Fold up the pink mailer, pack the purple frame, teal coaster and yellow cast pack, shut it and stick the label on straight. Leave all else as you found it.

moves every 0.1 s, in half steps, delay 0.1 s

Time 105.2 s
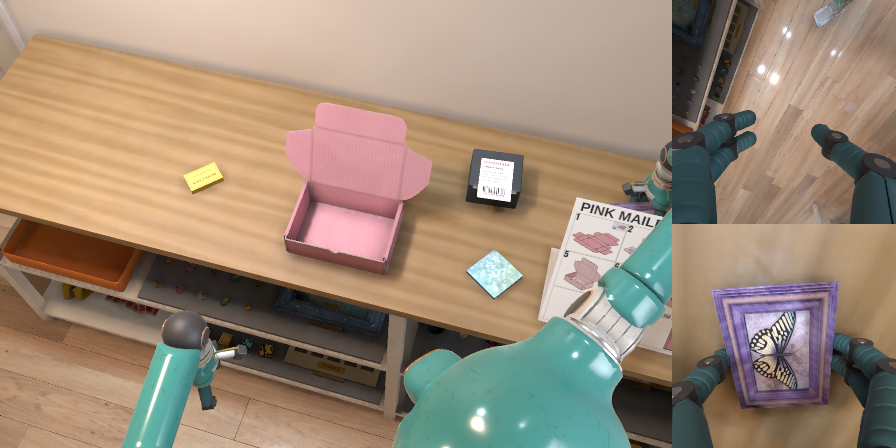C558 R666859475500600500497500600094t500440646i512552647m488552647e656752420 L431825362499600500514500401053t500535645i512465647m488465647e422772289

R500460500
R500478500
hold
R500500500
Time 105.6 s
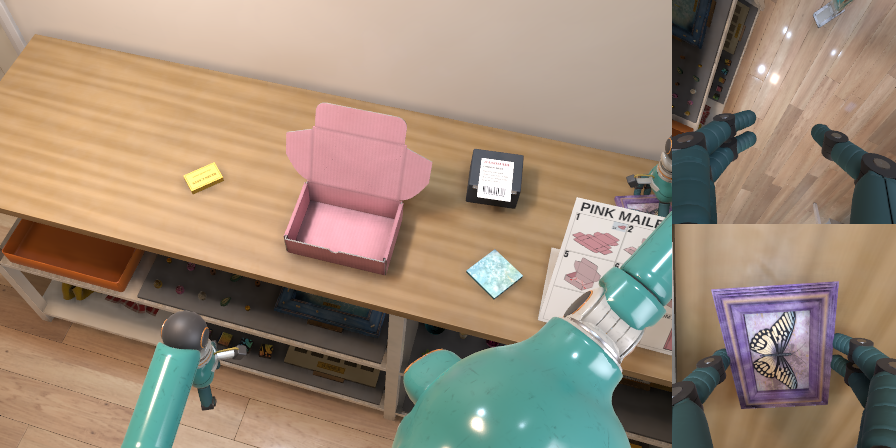C558 R666855474500600500497500600094t500440646i512552647m488552647e656748418 L431825362499600500514500401053t500535645i512465647m488465647e422772289

hold
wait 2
R500460500500496500500
R497422501500492500500
R487406502500488500500
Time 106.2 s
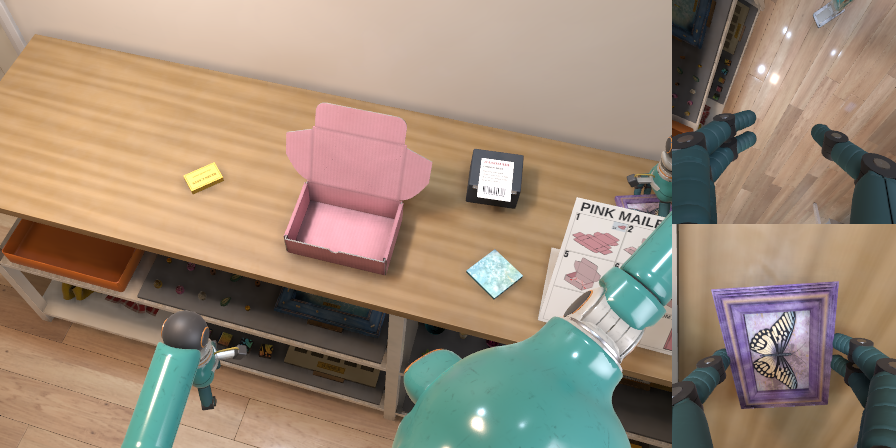C558 R666849475500600500495500600094t500440646i512552647m488552647e655743415 L431825362499600500514500401053t500535645i512465647m488465647e422772289

R470414503497482501500
R437428511498472499500e499474478
R405448517500462500500
R385464519499458502500
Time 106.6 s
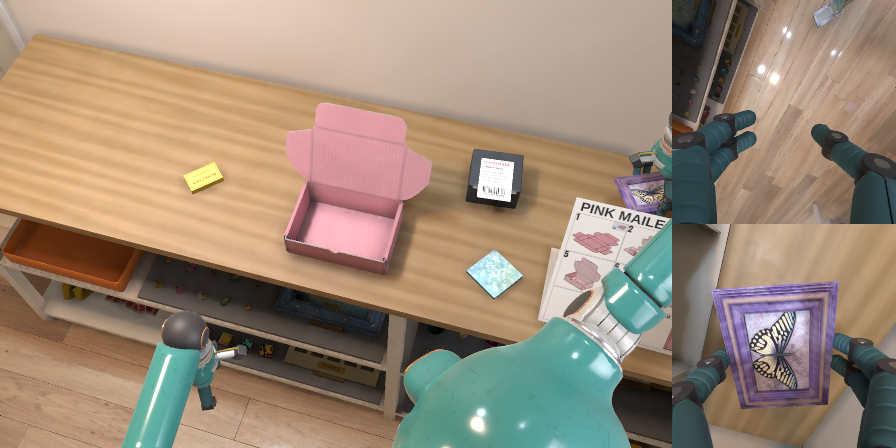C558 R656832476500600500477500597094t500440646i512552647m488552647e655736411 L431825362499600500514500401053t500535645i512465647m488465647e422773289

R381474519499458502500
R377480514500456500500
R376482507500456500500
R379482494499458502500
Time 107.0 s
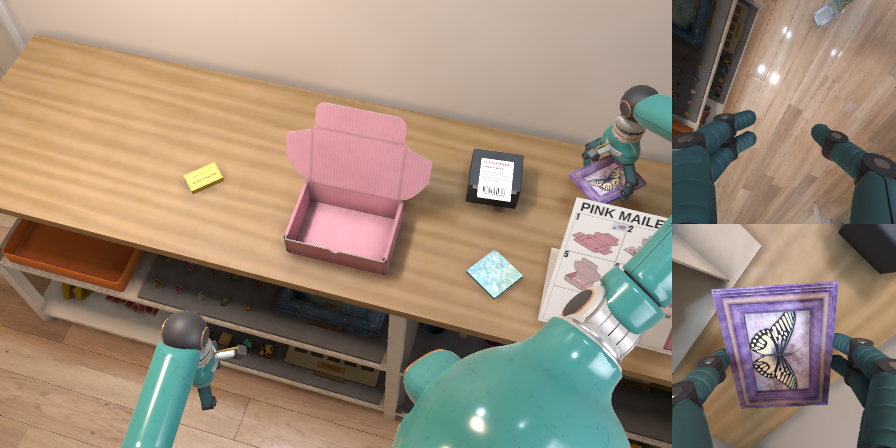C558 R630826479500600500447500585094t500440646i512552647m488552647e654740415 L431825362498600500514500401053t500535645i512465647m488465647e422772289

R379480483499460502500
R383480473500462500500
R388482465500462500500
R390484457499464502500
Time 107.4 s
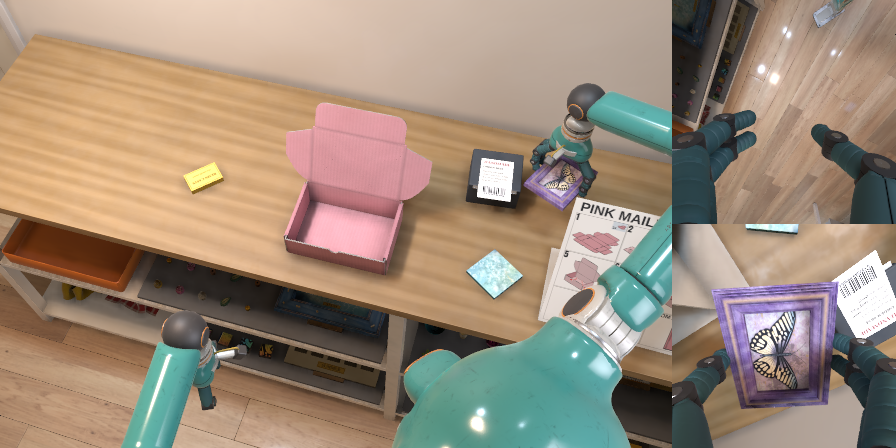C558 R604821475500600500424500564094t500440646i512552647m488552647e652748421 L431825362498600500514500401053t500535645i512465647m488465647e422772289

R394484452499466502500
R396484448499466502500
R395484446499466502500
R398484445500466500500
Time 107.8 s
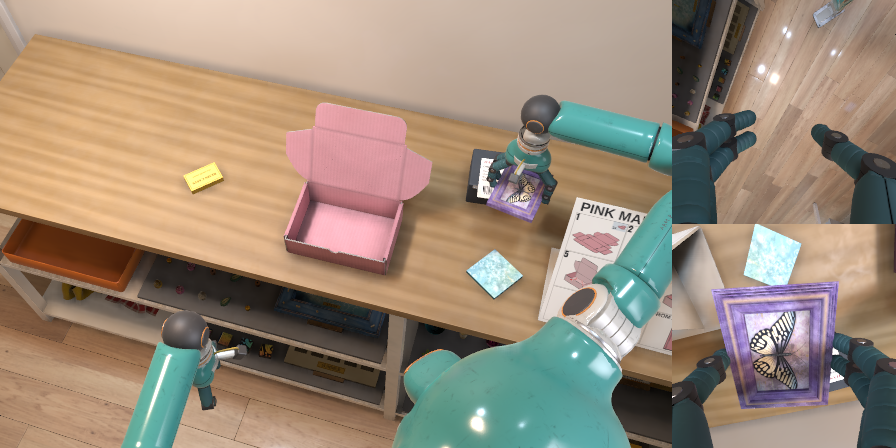C558 R580818464500600500409500541094t500440646i512552647m488552647e646760432 L431825362498600500514500401053t500535645i512465647m488465647e422772289

R398484445498466499500e431552556
R395484446497468501500
R405486449499470502500
R443494467500480500500
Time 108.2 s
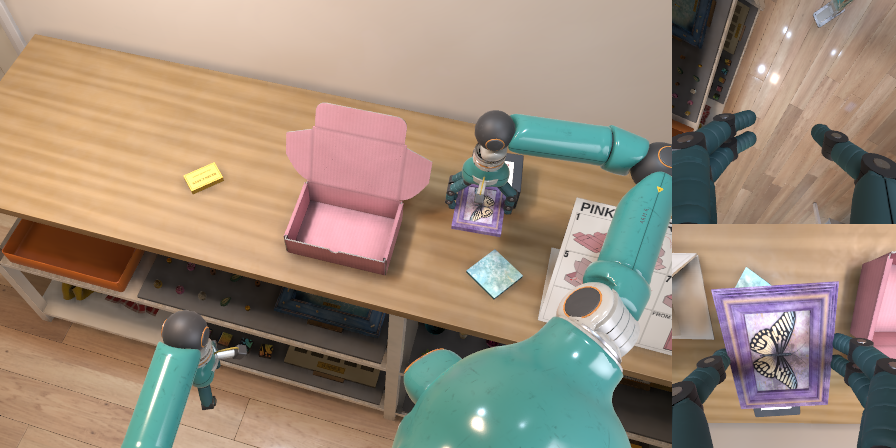C558 R558814452500600500402500517094t500440646i512552647m488552647e629770443 L431825362498600500514500401053t500535645i512465647m488465647e422772289

R481496489
hold
hold
hold
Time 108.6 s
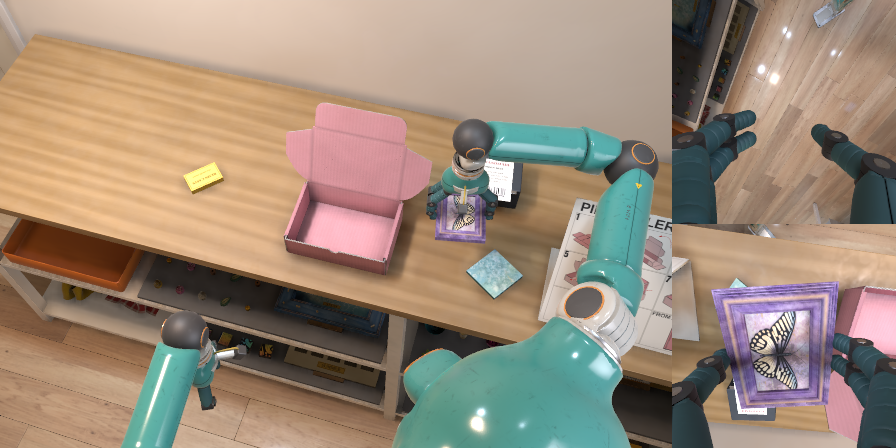C558 R553813449500600500401500512094t500440646i512552647m488552647e626771444 L431825362499600500514500401053t500535645i512465647m488465647e422772289

hold
B500501499
B501503495
B503506490
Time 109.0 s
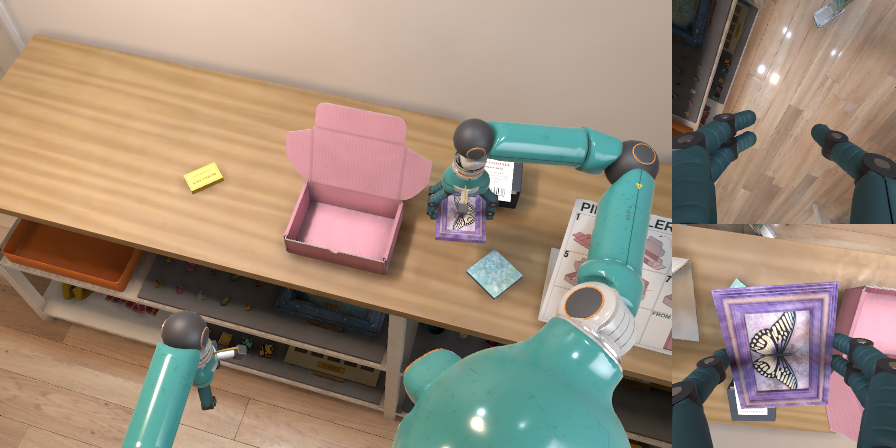C558 R553813449500600500401500512094t500440646i512552647m488552647e626771444 L431825362499600500513500401053t500535645i512465647m488465647e421772289

B505510485
B506513481
Rt500516501i500485500 B507516476
B508519471
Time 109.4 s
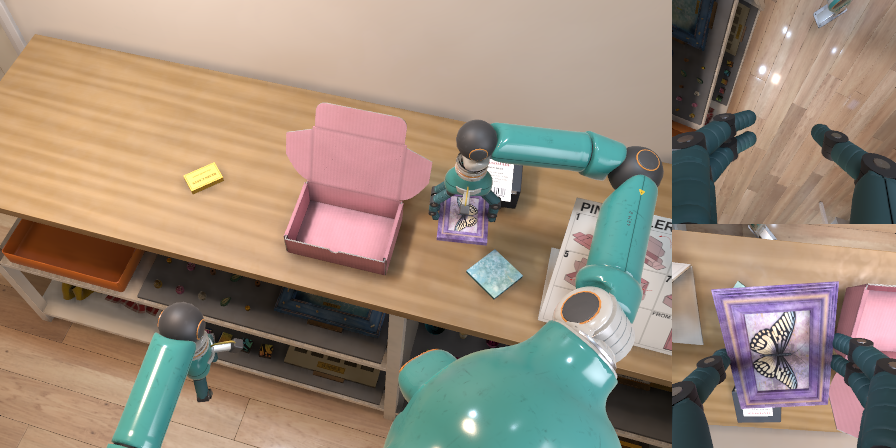C558 R554813448500600500401500517094t500440646i512552647m488552647e627771438 L428825367499600500508500400053t500535645i512465647m488465647e414772296

B510522466
Rt500518501 B511524463
B513526459
B514528456
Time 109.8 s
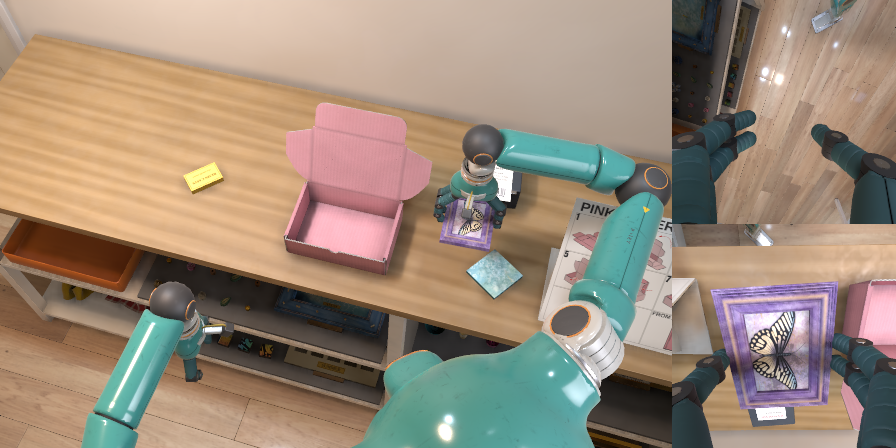C558 R557813445500600500404500527094t500440646i512551647m488552647e628771427 L422825379498600500498500400053t500535645i512465647m488465647e400772310

Rt500517501 B514531453
B515533449
B516534447
B517535445
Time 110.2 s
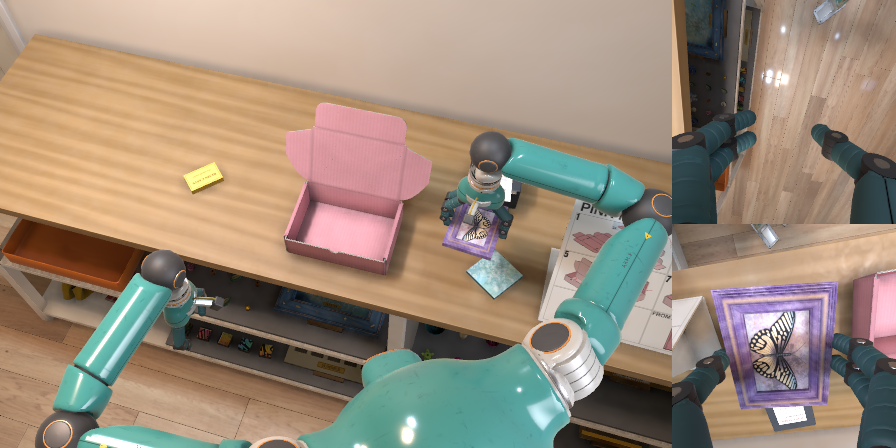C558 R560813440500600500409500542094t500440646i512551647m488552647e628771411 L417825395499600500483500402053t500535645i512465647m488465647e384772331

B518536444
R500500502 B519537442
B518537442
B518537441
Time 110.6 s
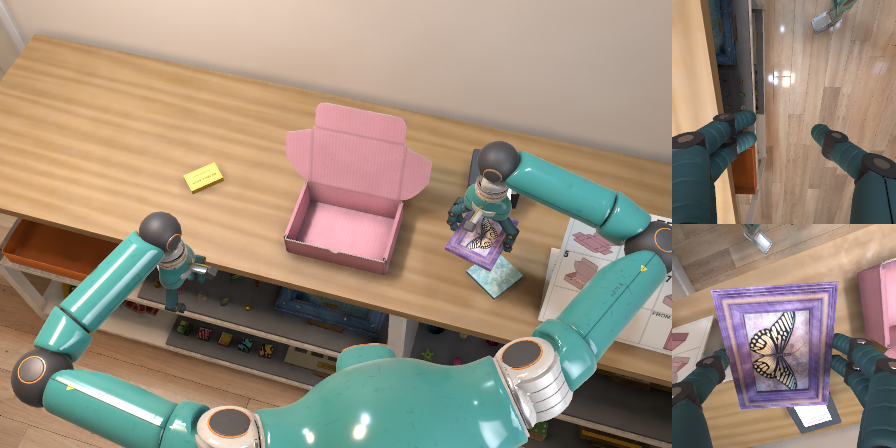C558 R562813435500600500418500557094t500440646i512551647m488552647e624771394 L414825415499600500466500406053t500535645i512465647m488465647e370772358

B518537441
B518537441
B518537443
B518536444
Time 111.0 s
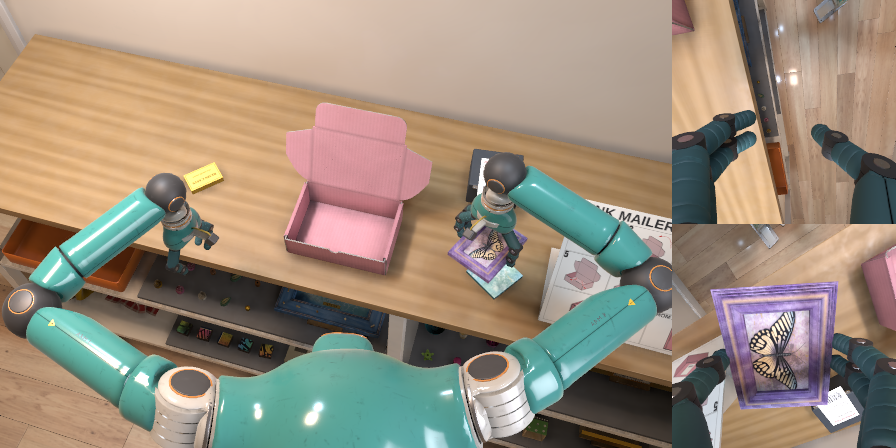C558 R564813428500600500429500571094t500440646i512551647m488552647e618771377 L415825436499600501449500414053t500535645i512465647m488465647e361772388

B517534447
B516533448
B515531451
B514530454
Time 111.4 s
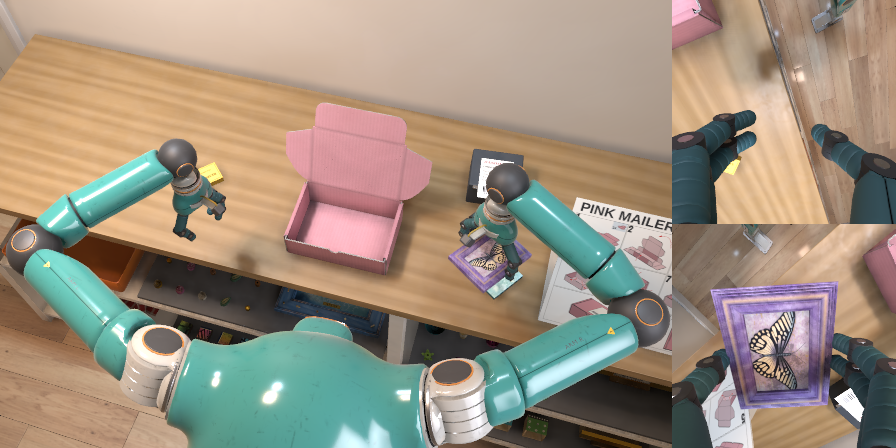C558 R565813423500600500442500581094t500440646i512551647m488552647e609771364 L418825455499600501436500423053t500535645i512465647m488465647e358772416

B512527458
B511525461
B511523465
B509520470
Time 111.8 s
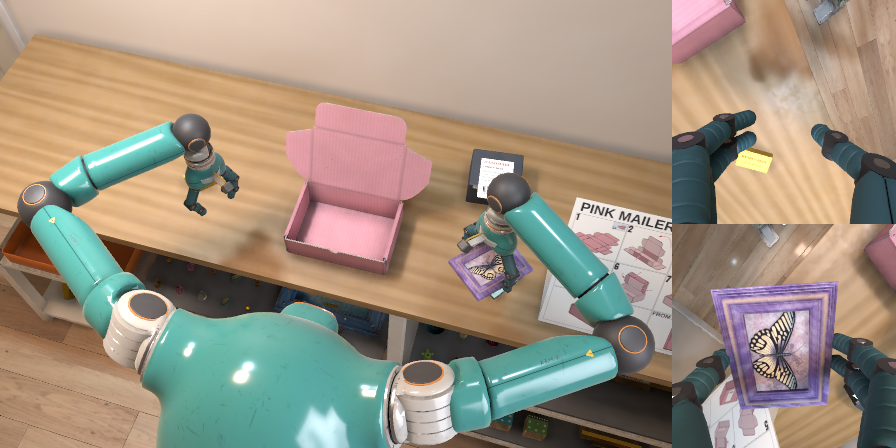C558 R564813418500600500453500588094t500440646i512551647m488552647e601771355 L423825469499600501426500432053t500535645i512465647m488465647e358772436

B508517474
B506514478
B505511483
B503508488
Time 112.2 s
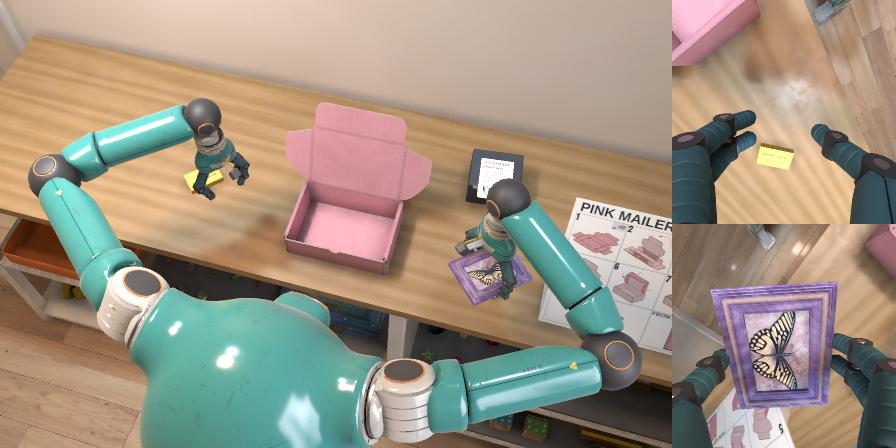C558 R564813416500600500460500592094t500440646i512551647m488552647e597771350 L427825478499600501421500438053t500535645i512465647m488465647e360772448

B502505493
hold
hold
R461512529500486500500
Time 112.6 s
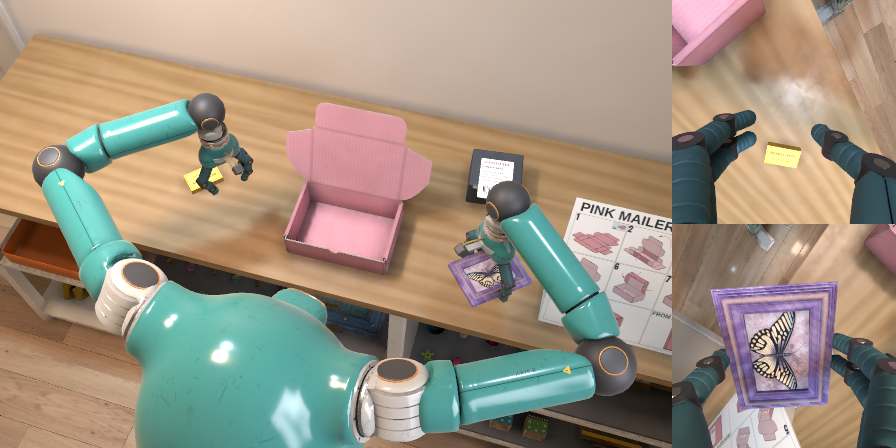C558 R564813415500600500461500592094t500440646i512551647m488552647e596771349 L428825479499600501420500439053t500535645i512465647m488465647e360772450

R421524560500472500500e482520590
R408528572500466500500e471516603
R407526571500466500500
R406528566500468500500e455520599
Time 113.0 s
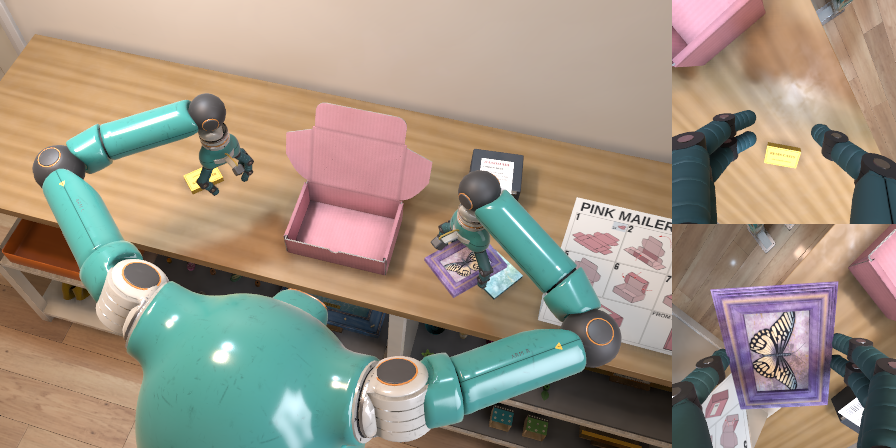C558 R548818427500600500443500582094t500440646i512551647m488552647e589776371 L428825479499600501420500439053t500535645i512465647m488465647e360772450

R409530567500468500500e449504593
R410526569503466501500e443504587
R408526570503466501500e435514585
R407528568501468502500e429518581
